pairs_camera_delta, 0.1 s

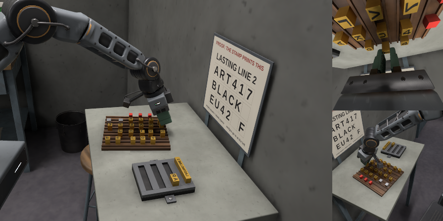R -4 27 939, 32 82 48, -12 -47 87, 15. Camera 1369, 8 -89 -45

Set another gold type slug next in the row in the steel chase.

position x=+3 y=-14 z=-15 rotation rx=-1.1 ry=-7.6 rz=-1.8 grip=-15
